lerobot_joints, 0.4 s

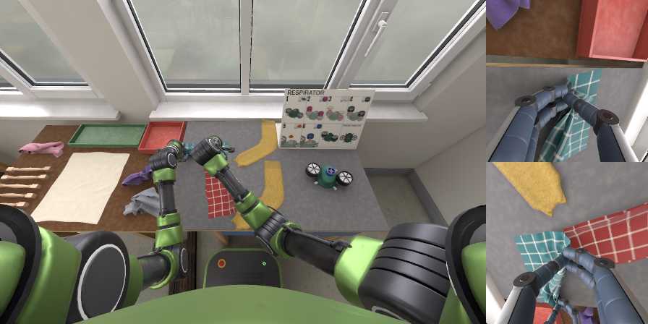R joints -44 22 95 -36 -80 -138, 551 117 849, 19 -1 -98, -98 7 -19, 0, tips 0 -7 145, 12 3 146, -12 5 147. L joints 12 1 107 17 -45 163, 614 302 794, 42 0 -91, 91 -1 42, 0, tips 0 4 144, 12 -8 146, -12 -5 146. Torso joints 526. Base. Head 0 57. Camera 103 2 1518, 54 0 -84, 0 -100 0
{"right_j1.pos": -43.8, "right_j2.pos": 21.8, "right_j3.pos": 95.2, "right_j4.pos": -35.6, "right_j5.pos": -79.5, "right_j6.pos": -137.7, "right_grip.pos": 0, "right_thumb_x.pos": 0.0, "right_thumb_y.pos": -6.7, "right_thumb_z.pos": 145.2, "right_index_x.pos": 11.5, "right_index_y.pos": 3.0, "right_index_z.pos": 146.4, "right_middle_x.pos": -11.5, "right_middle_y.pos": 4.8, "right_middle_z.pos": 146.7, "left_j1.pos": 12.3, "left_j2.pos": 1.1, "left_j3.pos": 107.5, "left_j4.pos": 16.6, "left_j5.pos": -45.1, "left_j6.pos": 162.6, "left_grip.pos": 0, "left_thumb_x.pos": 0.0, "left_thumb_y.pos": 3.7, "left_thumb_z.pos": 144.1, "left_index_x.pos": 11.5, "left_index_y.pos": -7.6, "left_index_z.pos": 146.5, "left_middle_x.pos": -11.5, "left_middle_y.pos": -4.7, "left_middle_z.pos": 146.4, "t1.pos": 526.3, "forward.pos": 0.0, "left.pos": 0.0, "turn_left.pos": 0.0, "pan.pos": 0.1, "tilt.pos": 57.2}

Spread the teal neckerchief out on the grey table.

{"right_j1.pos": -47.1, "right_j2.pos": 15.7, "right_j3.pos": 98.2, "right_j4.pos": -42.2, "right_j5.pos": -73.6, "right_j6.pos": -133.3, "right_grip.pos": 0, "right_thumb_x.pos": 0.0, "right_thumb_y.pos": 14.6, "right_thumb_z.pos": 132.7, "right_index_x.pos": 11.5, "right_index_y.pos": -12.5, "right_index_z.pos": 138.5, "right_middle_x.pos": -11.5, "right_middle_y.pos": -12.1, "right_middle_z.pos": 138.6, "left_j1.pos": 12.3, "left_j2.pos": 1.1, "left_j3.pos": 107.5, "left_j4.pos": 16.5, "left_j5.pos": -45.1, "left_j6.pos": 162.7, "left_grip.pos": 0, "left_thumb_x.pos": 0.0, "left_thumb_y.pos": -16.1, "left_thumb_z.pos": 133.2, "left_index_x.pos": 11.5, "left_index_y.pos": 9.2, "left_index_z.pos": 138.3, "left_middle_x.pos": -11.5, "left_middle_y.pos": 10.6, "left_middle_z.pos": 138.5, "t1.pos": 526.3, "forward.pos": 0.0, "left.pos": -0.1, "turn_left.pos": 0.0, "pan.pos": 0.1, "tilt.pos": 57.2}
